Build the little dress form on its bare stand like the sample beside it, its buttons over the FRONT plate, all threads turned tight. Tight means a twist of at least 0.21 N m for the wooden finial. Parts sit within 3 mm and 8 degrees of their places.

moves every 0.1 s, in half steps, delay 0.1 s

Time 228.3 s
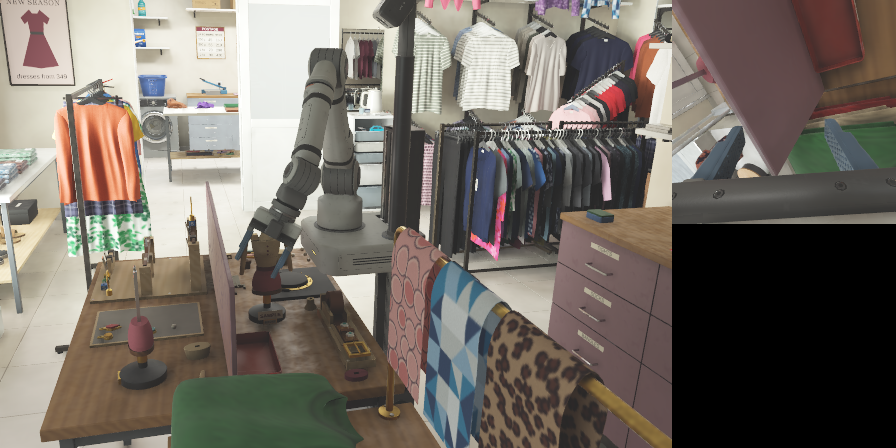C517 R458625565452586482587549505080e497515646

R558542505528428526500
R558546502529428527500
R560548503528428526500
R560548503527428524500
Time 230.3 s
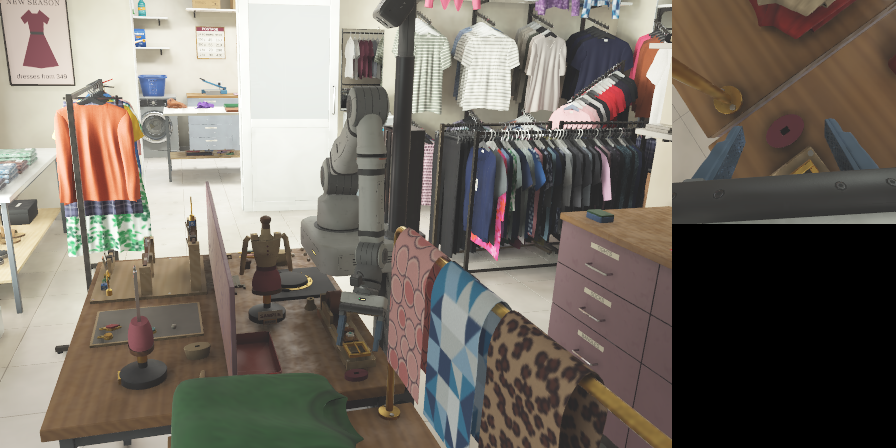C517 R515679573486586452404500528080e519538623

R499500499500500500500
hold
hold
R499512499
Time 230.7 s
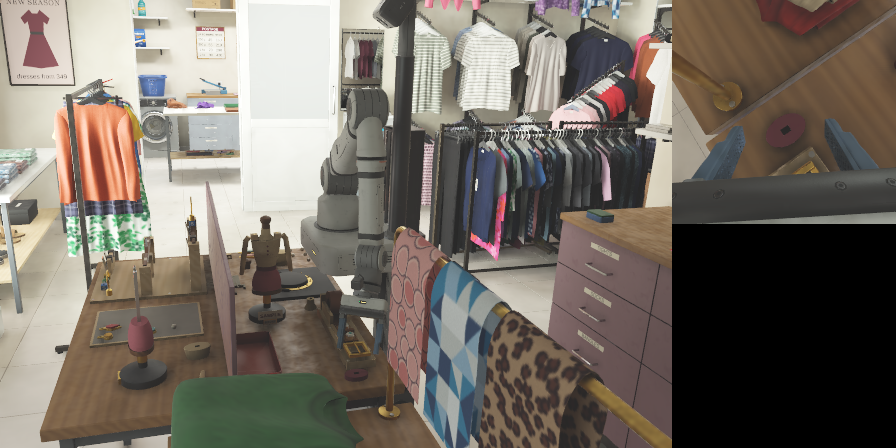C517 R515679573486587452404500528080e519538623

R498528496
R498542493
R498548493500502500500
R498548496
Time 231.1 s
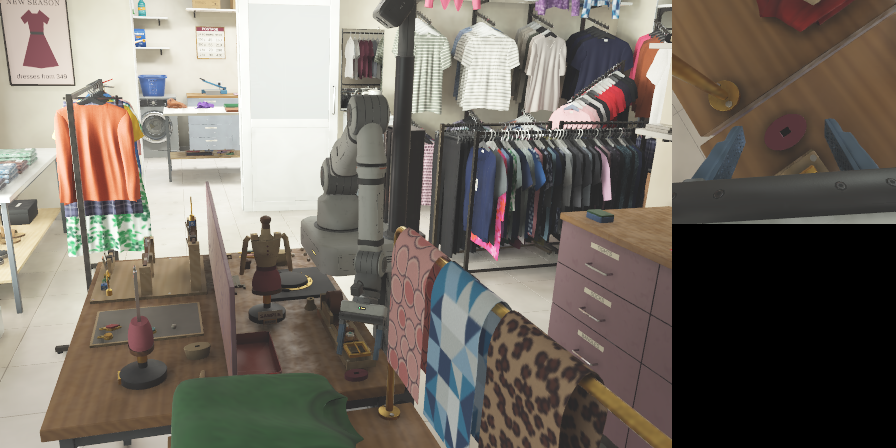C517 R515685572486587452404500528080e519545618

R500544494
R498534496
R498524496
hold
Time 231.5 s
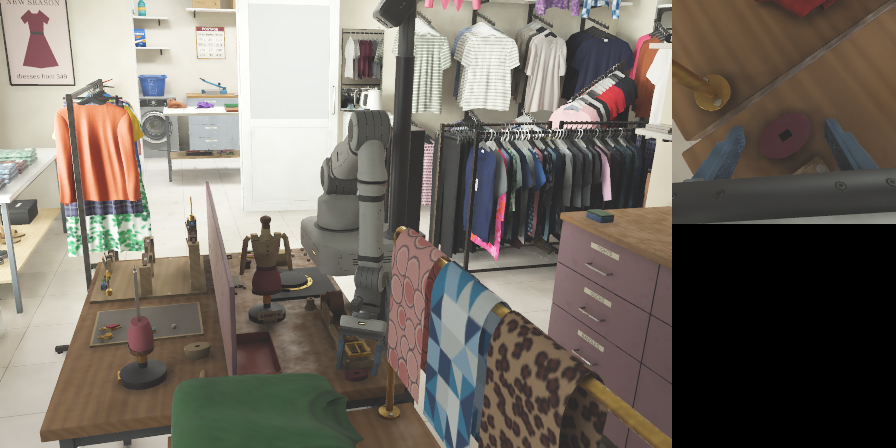C517 R515694571486587452404500528080e520552614

hold
hold
R500500503500500500460
R500500500500500500460
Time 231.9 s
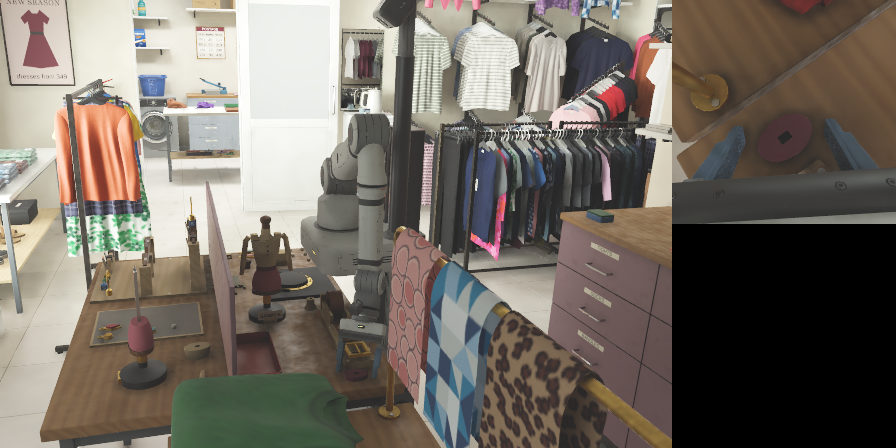C517 R515695571486587452404500529080e520552614

R500500500500500500460
R500500500500500500460
R500500500500500500460
R500500500500500500460
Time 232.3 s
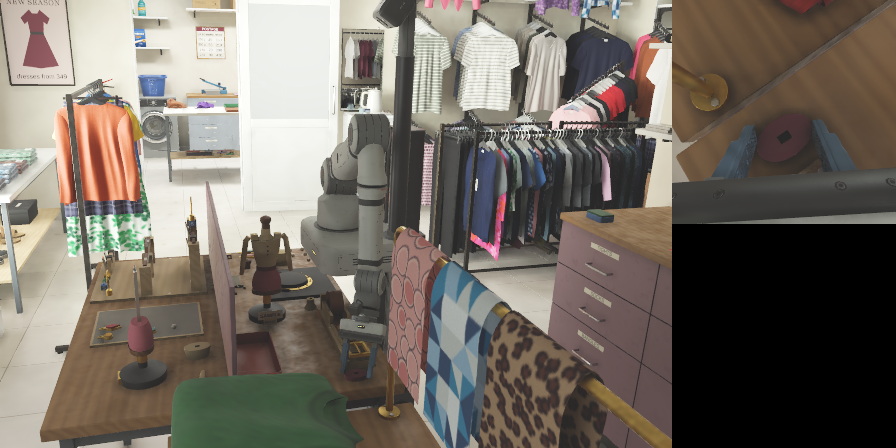C517 R515695571486587452404500529054e520552614

R500500500500500500490
R500500500500500500490
R500492500500500500490
R500480500
R500460500
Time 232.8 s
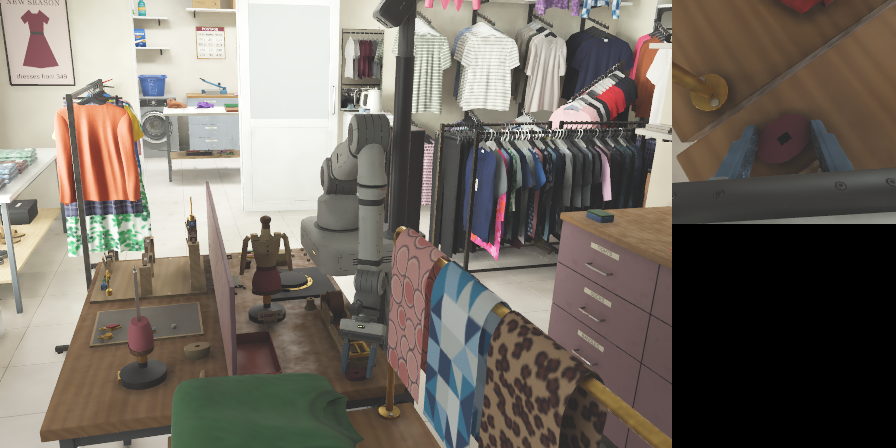C517 R515694571486587452404500528053e520551615

R499440501
R500444500
R500468500
hold
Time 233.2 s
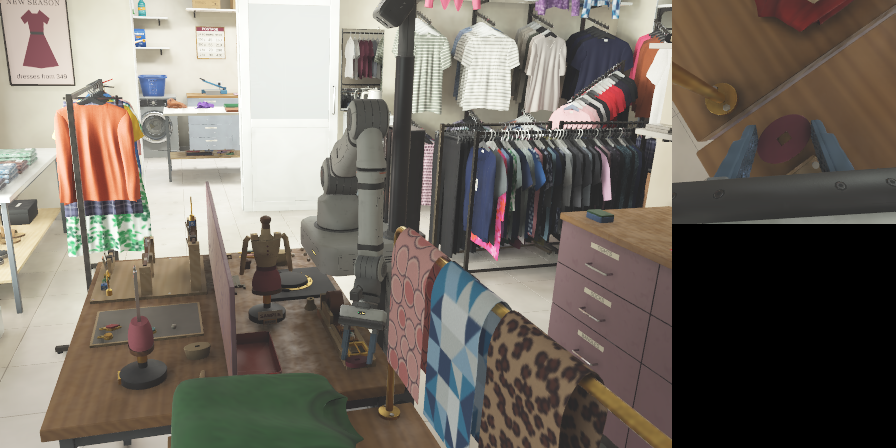C517 R515684571486586452404500529053e519542620

hold
hold
R493478499497504500500
R481452497493510502500
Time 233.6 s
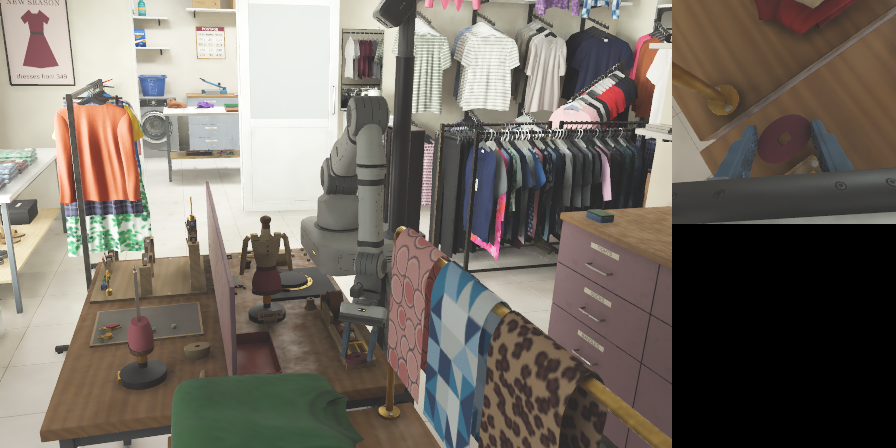C517 R515683571485587452404500529053e519541620

R457424491489520503500
R430410487486532506500
R410402483485542511500
R402402486484546512500
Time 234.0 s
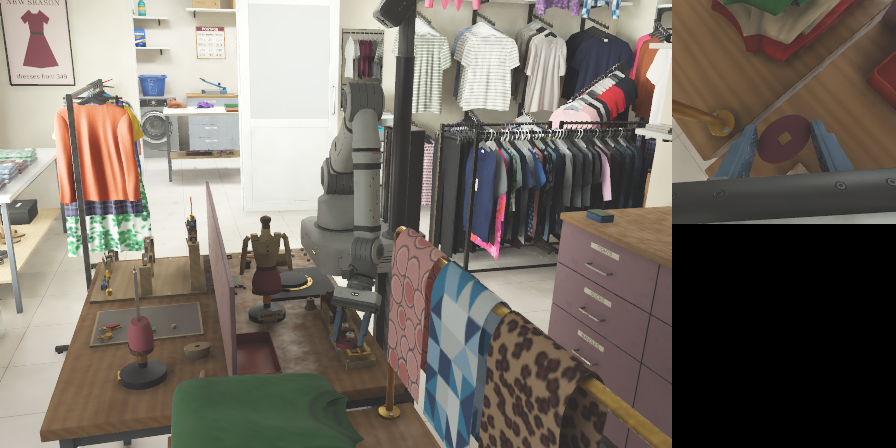C517 R504667569475582448411500545053e514530629

R399402489485548511500
R395404490486550512500
R396404492489550512500
R398404496491548510500
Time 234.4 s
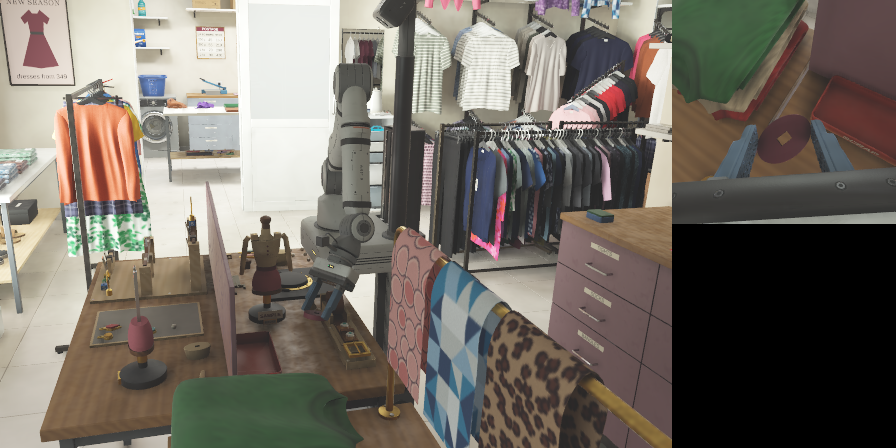C517 R483647566452574453431500572053e508521638

R398402499492548509500
R397404500493548507500
R397408503496548504500
R394416506499548501500
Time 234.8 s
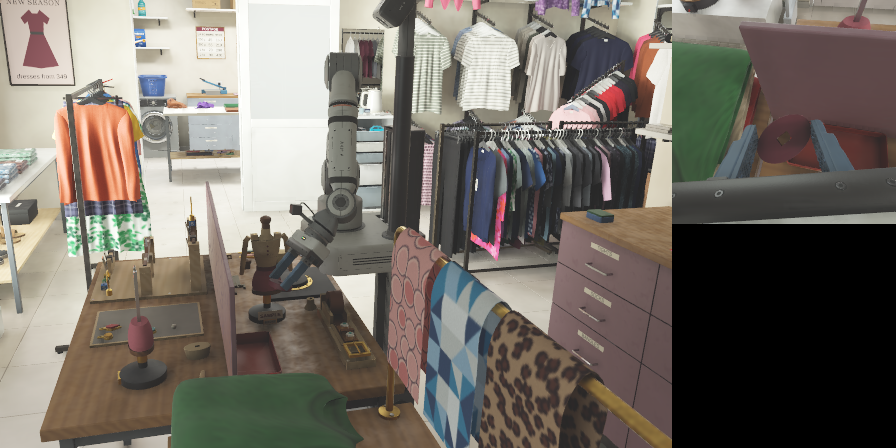C517 R462628566435569469459502591053e501516644

R386430509501546496500
R380448509501544490500
R374470510502540486500
R372490510505538483500
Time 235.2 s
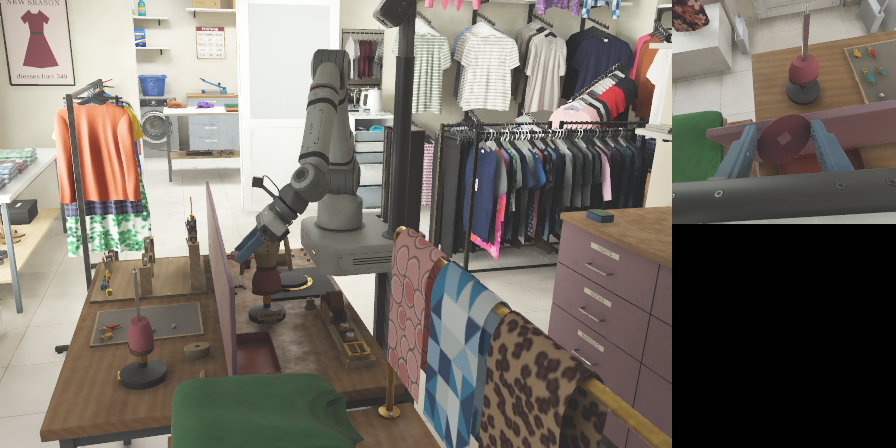C517 R435614568432574494493502600053e491516645

R372504510503532481500
R372514510502528480500
R379516511499522480500
R389516509498516482500
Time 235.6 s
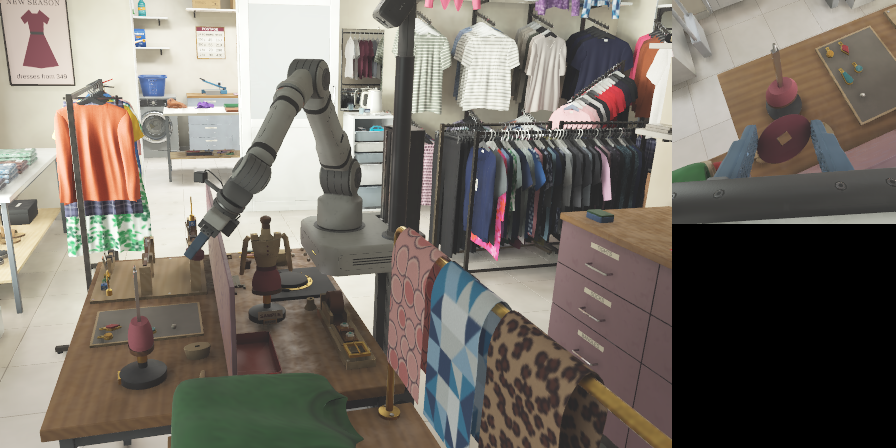C517 R412616569443582508513499599053e476525639

R414514505495510487500
R442510504497508492500
R472504501
hold
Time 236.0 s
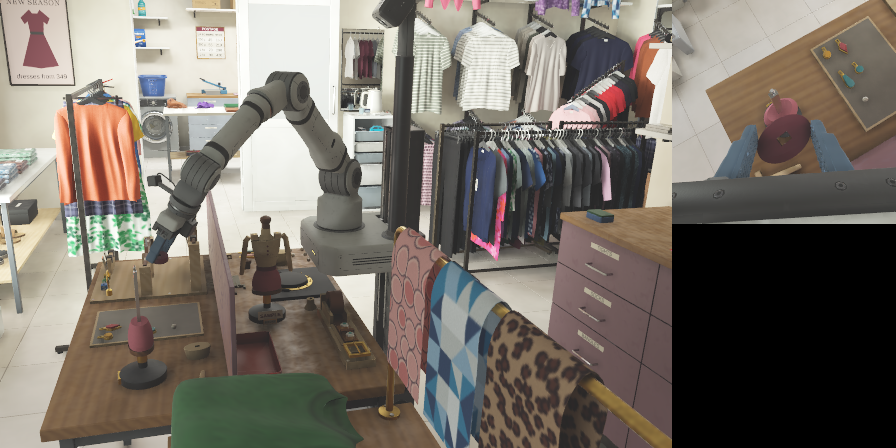C517 R396618570451587510520500598053e467530638

R500498500
R501498501
R499498501
R486500501
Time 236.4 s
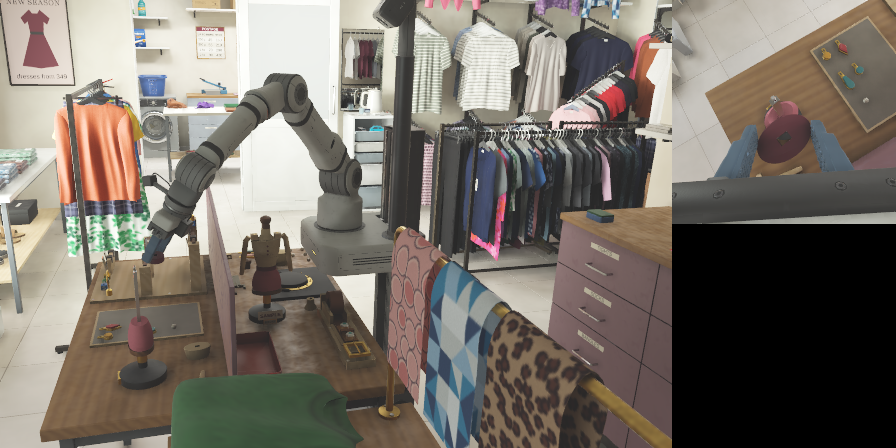C517 R395618570451587510520500598053e467530638

R472500498
R457502499
R452504499
R459506500
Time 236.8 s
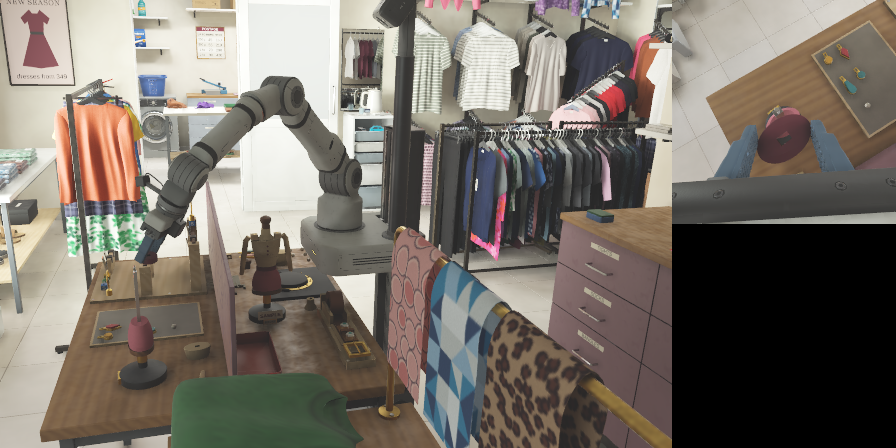C517 R389619570451587511520499598053e462534637

R467508500
R482510499
R493512499
R499514499
